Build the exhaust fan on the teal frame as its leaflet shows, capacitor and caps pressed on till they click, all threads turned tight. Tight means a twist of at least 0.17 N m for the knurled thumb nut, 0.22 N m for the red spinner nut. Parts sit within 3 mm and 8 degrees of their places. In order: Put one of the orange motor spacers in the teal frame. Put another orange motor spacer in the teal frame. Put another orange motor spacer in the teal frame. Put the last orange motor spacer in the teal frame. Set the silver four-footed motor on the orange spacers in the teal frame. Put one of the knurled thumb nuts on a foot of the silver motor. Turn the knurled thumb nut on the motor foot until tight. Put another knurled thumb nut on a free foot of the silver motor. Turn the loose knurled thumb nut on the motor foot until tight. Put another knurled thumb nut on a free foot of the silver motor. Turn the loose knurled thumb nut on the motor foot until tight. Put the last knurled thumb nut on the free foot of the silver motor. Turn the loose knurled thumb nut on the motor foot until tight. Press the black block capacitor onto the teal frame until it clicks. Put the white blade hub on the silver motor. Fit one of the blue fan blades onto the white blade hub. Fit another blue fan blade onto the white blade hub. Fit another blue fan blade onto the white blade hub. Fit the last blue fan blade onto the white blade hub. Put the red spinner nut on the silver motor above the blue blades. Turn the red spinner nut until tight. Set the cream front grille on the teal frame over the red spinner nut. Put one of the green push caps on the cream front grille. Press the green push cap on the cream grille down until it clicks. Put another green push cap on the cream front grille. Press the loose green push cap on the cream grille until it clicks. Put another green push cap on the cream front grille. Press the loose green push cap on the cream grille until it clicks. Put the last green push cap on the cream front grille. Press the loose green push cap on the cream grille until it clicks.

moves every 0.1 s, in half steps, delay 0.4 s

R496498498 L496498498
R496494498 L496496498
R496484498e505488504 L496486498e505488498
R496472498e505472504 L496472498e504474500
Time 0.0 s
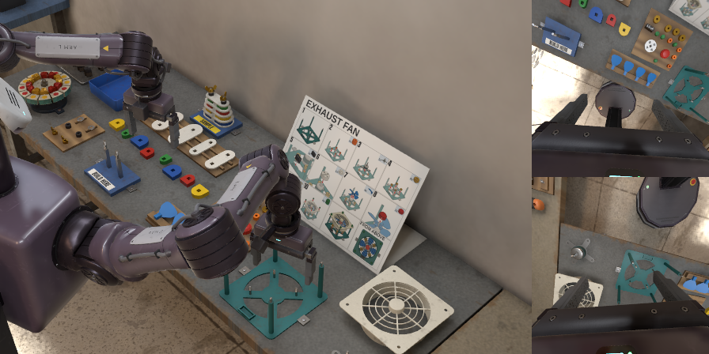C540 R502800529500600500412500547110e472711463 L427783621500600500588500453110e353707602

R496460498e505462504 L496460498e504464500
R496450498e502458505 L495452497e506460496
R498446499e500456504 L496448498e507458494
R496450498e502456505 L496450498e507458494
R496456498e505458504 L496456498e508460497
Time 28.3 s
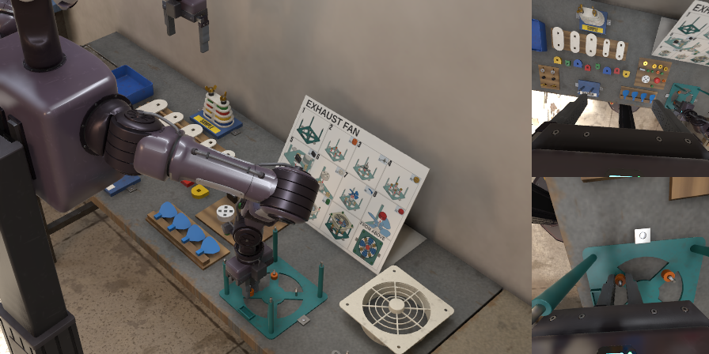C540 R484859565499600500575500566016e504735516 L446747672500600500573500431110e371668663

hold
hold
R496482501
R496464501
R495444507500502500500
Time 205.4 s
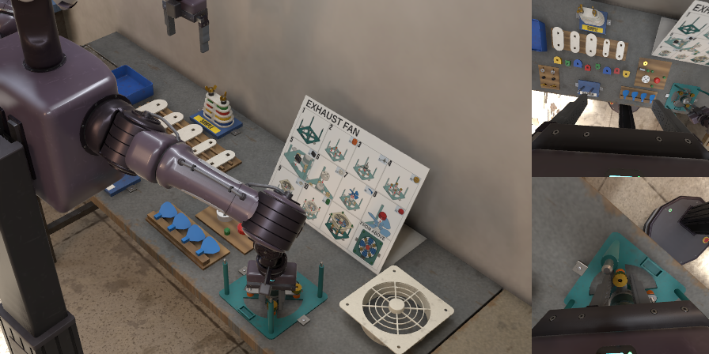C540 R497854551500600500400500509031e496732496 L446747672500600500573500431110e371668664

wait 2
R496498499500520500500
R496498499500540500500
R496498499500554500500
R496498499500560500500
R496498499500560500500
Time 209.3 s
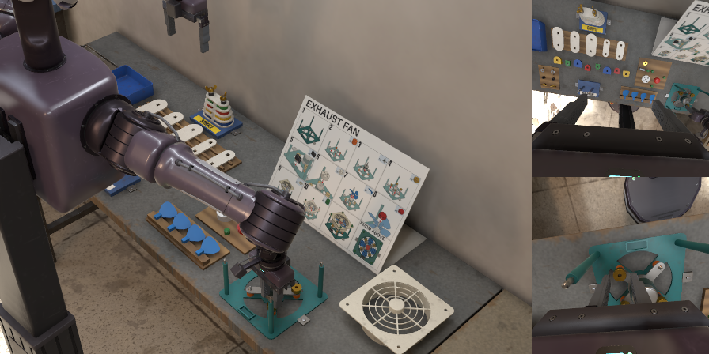C540 R496847551500600500438500578033e495729493 L446747672500600500573500431110e371668664

R460494613500498500500e535544614
R464498615500498500500
R470498617500498500500
R474498615500498500500
R481498619e500510626
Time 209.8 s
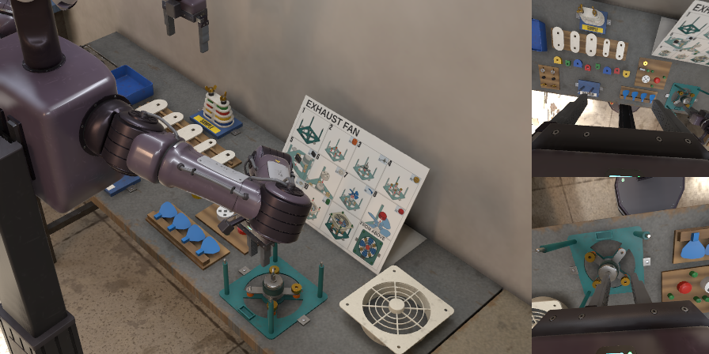C540 R488832571500600500436500577033e500733505 L446747672500600500573500431110e371668663

R485498619500498500500e492498627
R490498618500496498500e481498619
R490498618
R490498618502498500500
R490502618502498500500
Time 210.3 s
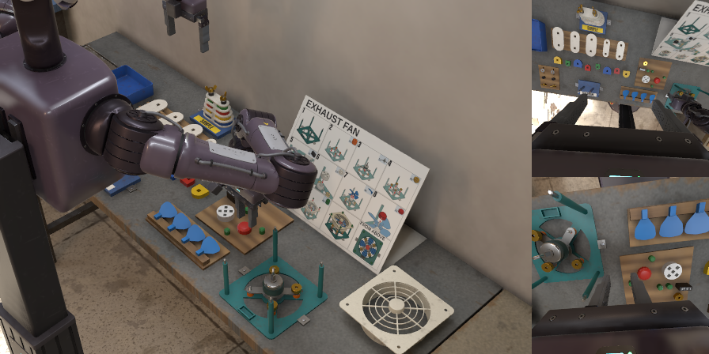C540 R481832604500600500435500576033e504741538 L446747672500600500573500431110e371668663

R489522610
R491544598500498498500
R494564568
R498570534
R500560510
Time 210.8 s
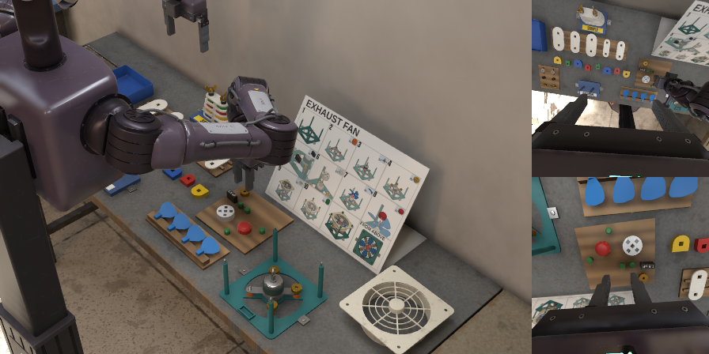C540 R479832637500600500433500575033e495741569 L446747672500600500573500431110e371668663

R502542498
R501520494
hold
hold
hold
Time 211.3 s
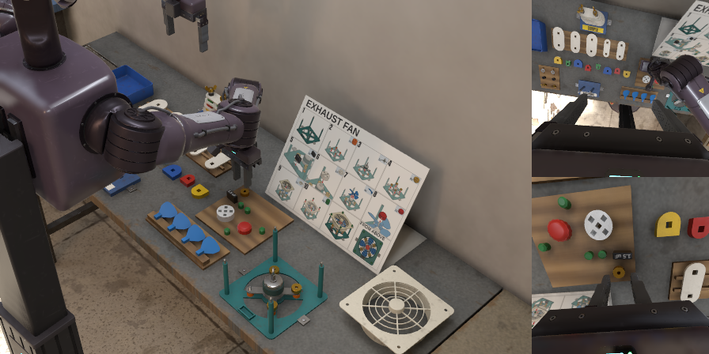C540 R478848654500600499433501574033e477747587 L446747673500600500573500431110e370667664

hold
hold
R499498494
R501498494
R501498494
hold
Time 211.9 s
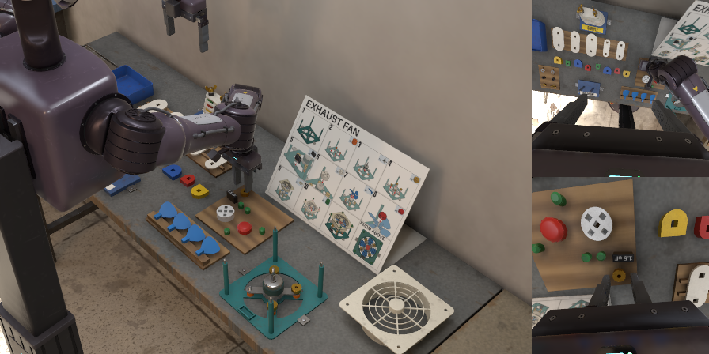C540 R478851654501600500433500574033e475748587 L446747673500600500573500431110e371668664

hold
hold
R500512498
R502524498
R500524498
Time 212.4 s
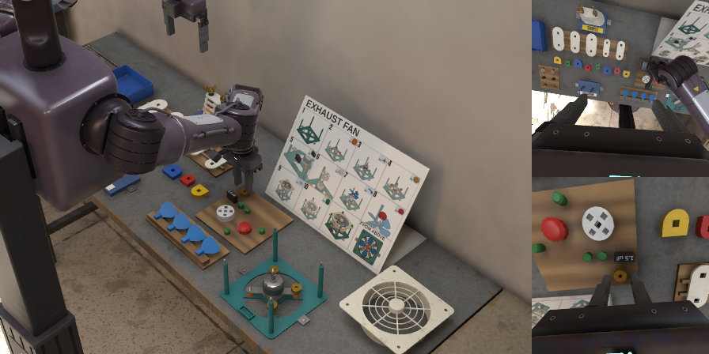C540 R478851653501600500433500574033e476749587 L446747672500600500573500431110e371668664

R499518496
R499512496
R499506496
R497502493
hold
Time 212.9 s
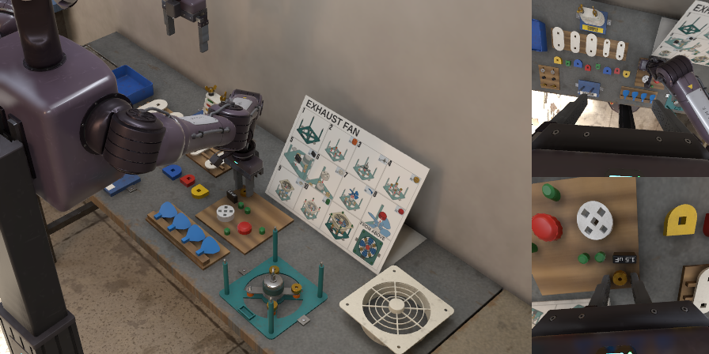C540 R479856654500600500433500574033e472750589 L446747673500600500573500431110e371668664

hold
R499496496500500502477
hold
hold
hold
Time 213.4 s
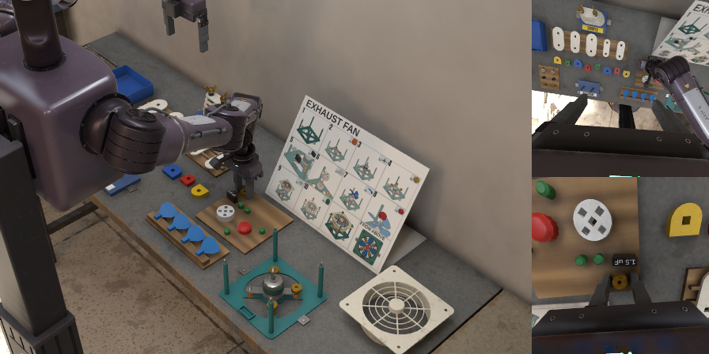C540 R479857654501600500433500574033e470751589 L446747672500600500573500431110e371668664

hold
R499498494
hold
hold
R499482494
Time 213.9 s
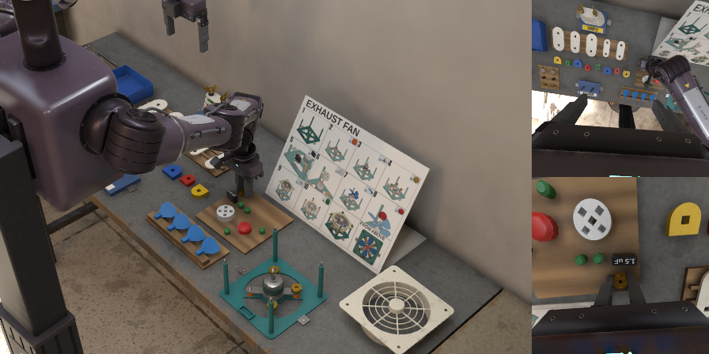C540 R479857654500600500433500574022e469751590 L446747672500600500573500431110e371668664

R498466489500496500500
R501452470502478500500
R503448448502458500500
R505460424500436500500
R504478407498420500500
R501492401500414500500
R501496401500414500500
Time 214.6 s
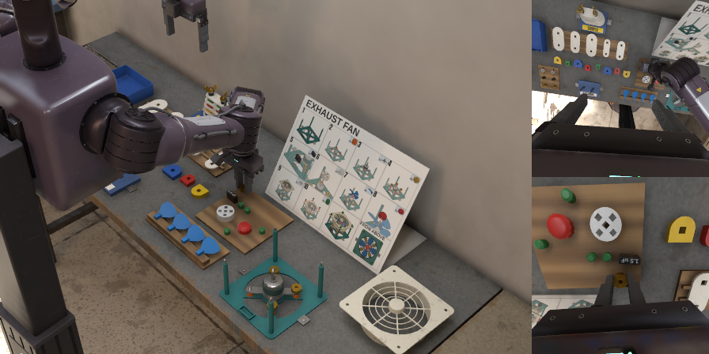C540 R479850650500600500424500565022e478749585 L446747673500600500573500431110e371668664

R503498403500414500500
R503500403498414500500
R503500403498414500500
R504498405500414500500
R505498403500412500500
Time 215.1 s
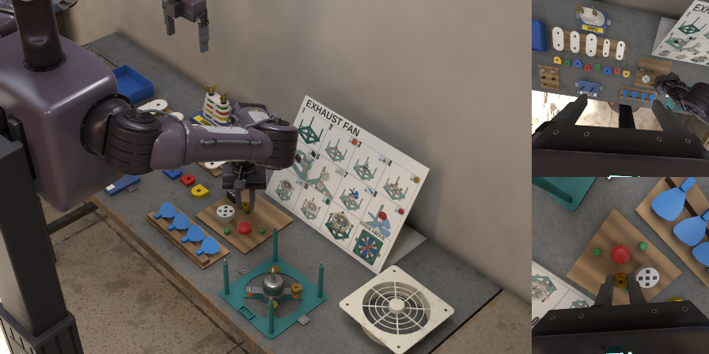C540 R480846625500600501400500495022e497742563 L446747672500600500573500431110e371668664

R503500403500412500500
R503500403500414500500
R505498403500414500500
R503500403498414500500
R502502405498414498500e494486420
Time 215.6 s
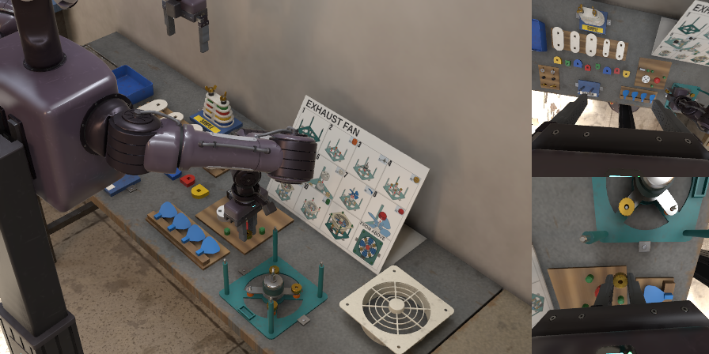C540 R482846599500600501437500423022e505735543 L446747672500600500573500431110e371668664

R502504417500424500500e486498418
R501508433500438500500e485500434
R501514460500460500500
R499518484500482500500
R498512498
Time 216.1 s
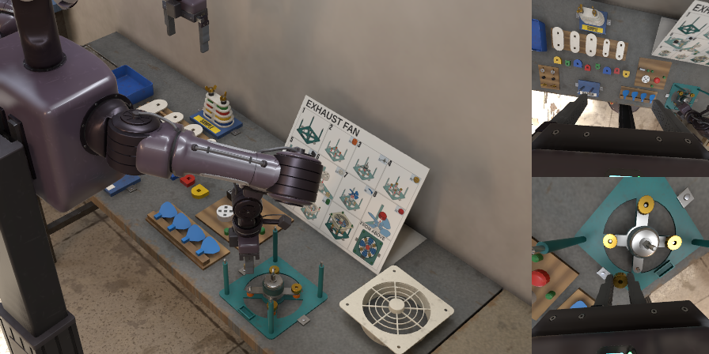C540 R483846572500600500512500401022e506729521 L446747672500600500573500431110e371668664

hold
hold
hold
hold
hold
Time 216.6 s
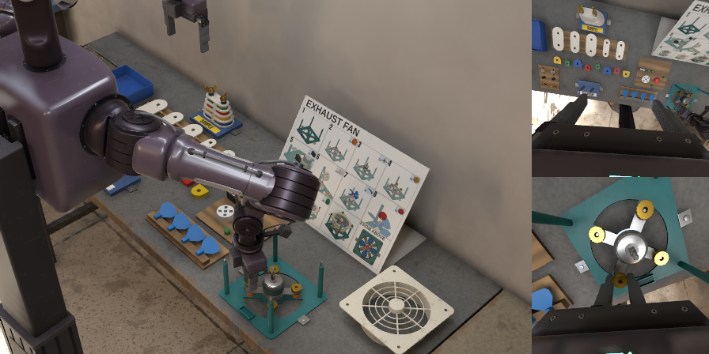C540 R484850565500600500537500407022e503730512 L446747672500600500573500431110e371668664

R498498502
R497500504
R495500503
R496498501
hold
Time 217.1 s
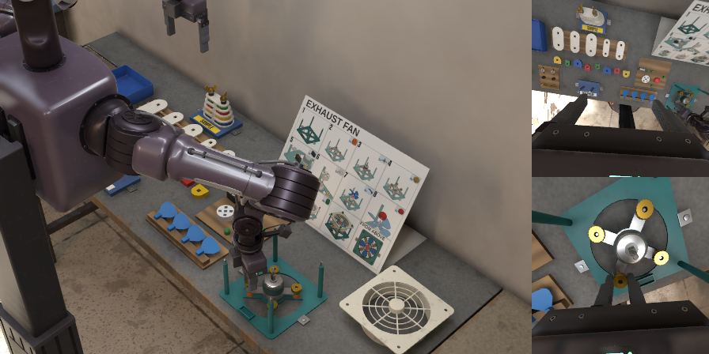C540 R484850565500600500536500407022e503730512 L446747672500600500573500431110e371668664

hold
R498500500
R498504500
R498508500
R498508500
R496504499
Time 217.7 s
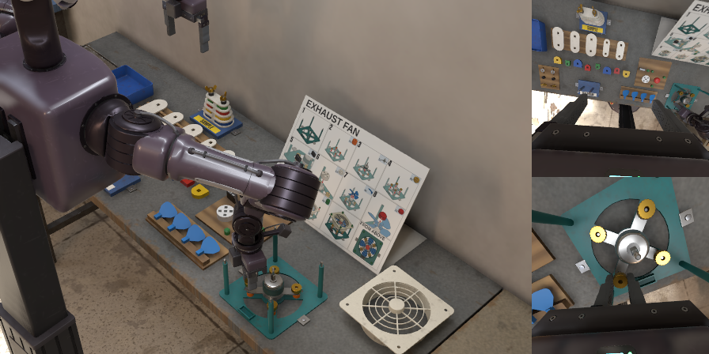C540 R484850565500600500536500407022e504730513 L446747672500600500573500431110e371668664

R496500497
hold
R498498500
hold
R498500502
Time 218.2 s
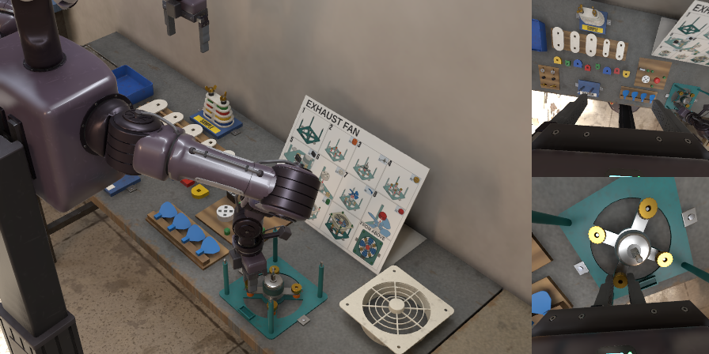C540 R484852565500600500536500407022e504731513 L446747672500600500573500431110e371668664

R496500501
hold
R496498499
R496498497
hold
R498500498
R498502500
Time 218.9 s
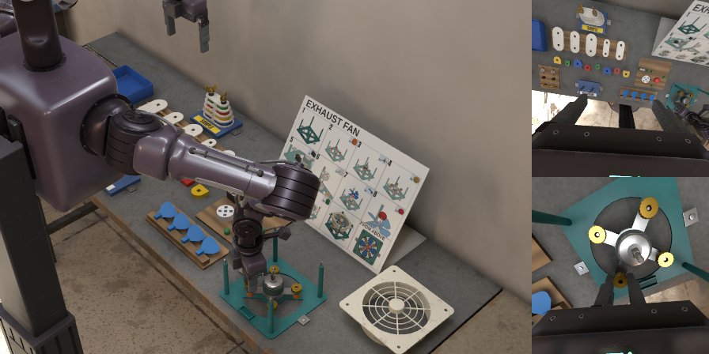C540 R483852565500600500536500407022e504731514 L446747672500600500573500431110e371668664

R498504500
R498504500
R498504500
hold
R496500499
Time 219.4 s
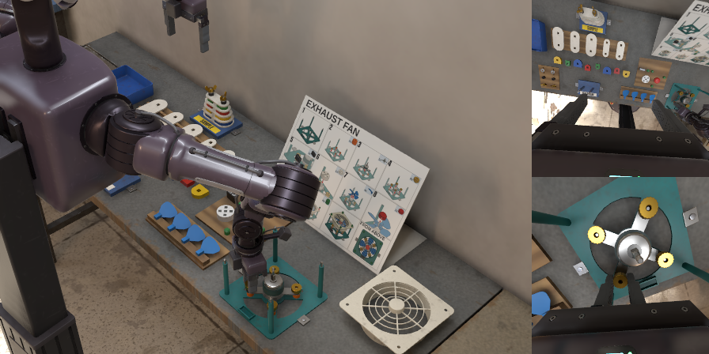C540 R484853565500600500536500407022e504731514 L446747672500600500573500431110e371668664

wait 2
R496500497500502500500
R496500497500510500500
R496500499498548500500
R496500499500586500500
R496500499500604500500e497510495
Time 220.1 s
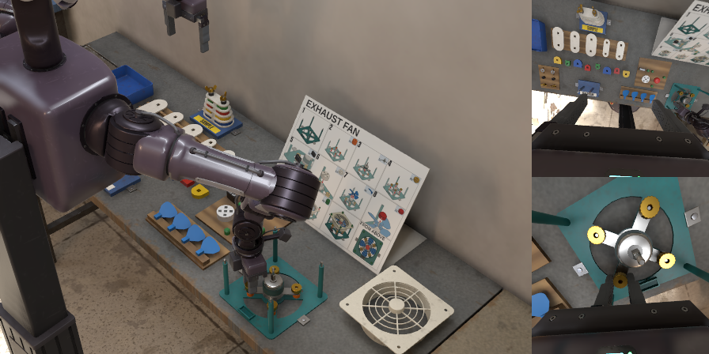C540 R484854565500600500536501407022e504732514 L446747672500600500573500431110e371668664

R496500499500600500510
R496500499500566500509
R498500500500520500500
R498500500500462500500
R498498500500414500500e507490516
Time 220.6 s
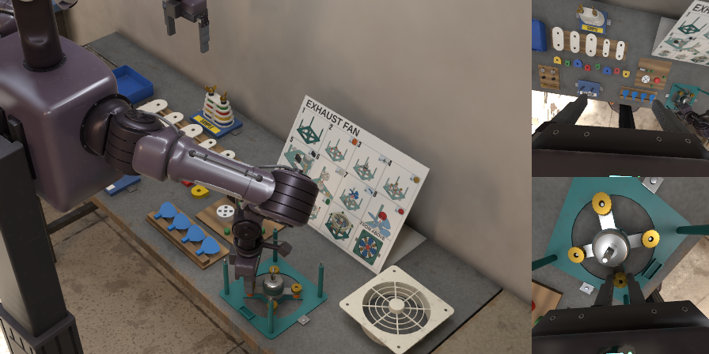C540 R484854565500600500473500404022e503733513 L446747672500600500573500431110e371668664

R498498502500394500500
R498498502500398500489
R498498500500434498500
R498498500500480498500
R498498500500538500500
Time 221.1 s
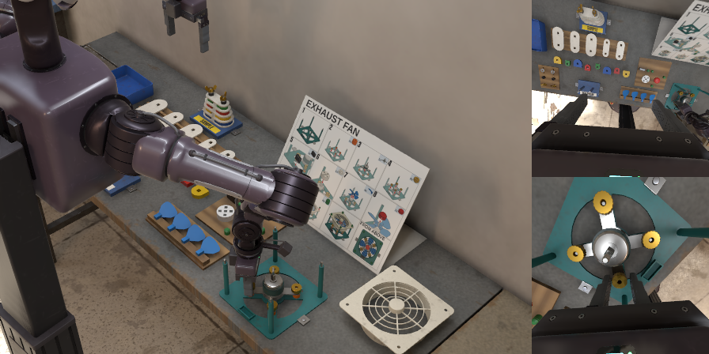C540 R484854565500600500496500400031e503733513 L446747672500600500573500431110e371668663

R498498500500586500496
R498498500500606500500e497508495
R498498500500600500510
R498498500500566500507
R498498500500522500500
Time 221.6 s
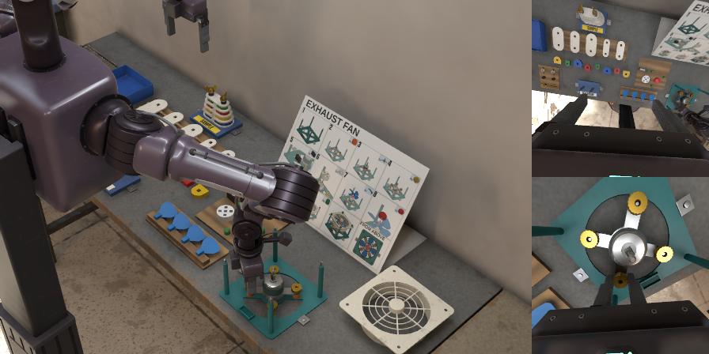C540 R484854565500600500513500401023e503732514 L446747672500600500573500431110e371668663

R496498499500462500500
R496498499500414500500e507490516
R498498500500394500500
R498498500500398498490
R498498500500434498500
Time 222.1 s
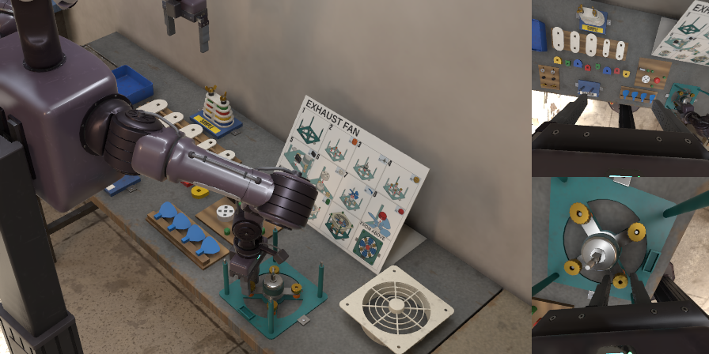C540 R484854565500600500459500409030e502734512 L446747672500600500573500431110e371668663

R496498497500480500500
R496498497500538500500
R496498499500584500495
R496498499500604500500e496510497
R496498499500602500510
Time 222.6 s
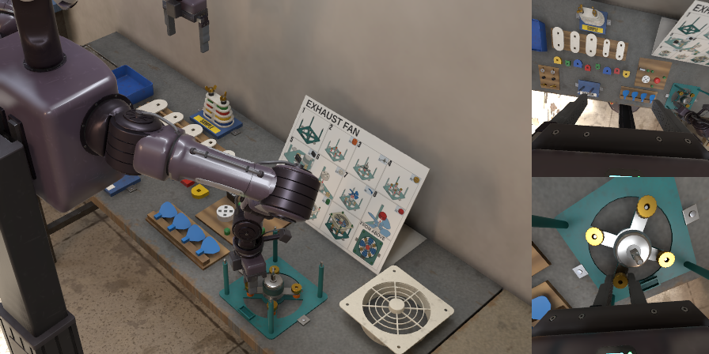C540 R484854565500600500534500406024e504732514 L446747672500600500573500431110e371668663

R496498499500568500507
R496498499500522500500
R496498499500462500500
R498498500500414500500e507490516
R498498502500394500500
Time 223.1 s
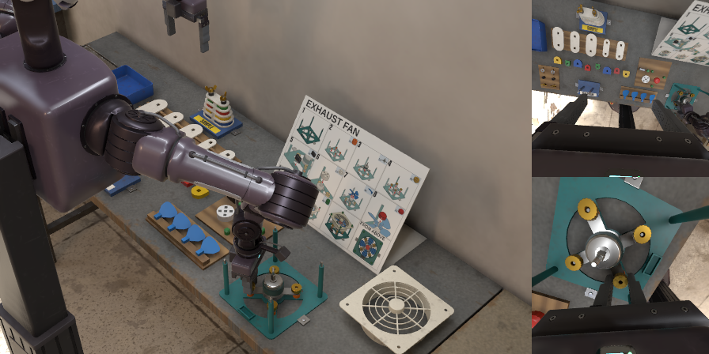C540 R484854565500600500459500409024e503734512 L446747672500600500573500431110e371668663

R500498502500398500489
R498498500500434500500
R498498500500480500500
R498498500500538500500
R498498500500586498495e498506498
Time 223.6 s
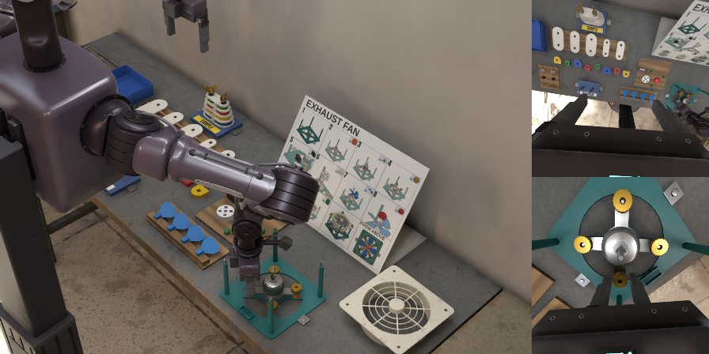C540 R483854565500600500516500401025e503733513 L446747672500600500573500431110e371668663

R498498500500606498500
R498498500500602500510
R498498498500566500507
R498498498500520500500
R498498500500462500500
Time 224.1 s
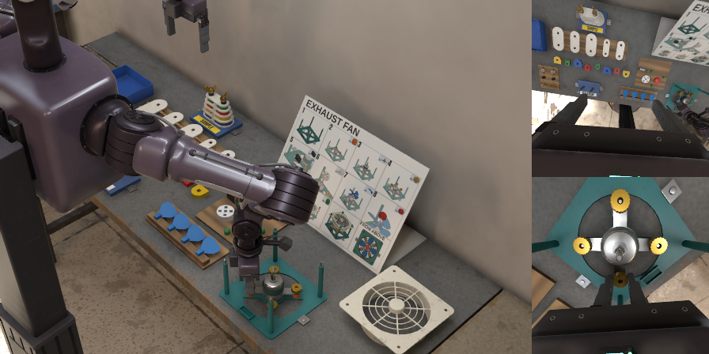C540 R483854565500600500493500400024e503733513 L446747672500600500573500431110e371668663

R498498500500414500500e508488514
R496498499500394500500
R496498499500398498490
R498500500500434498500
R498500498500480500500
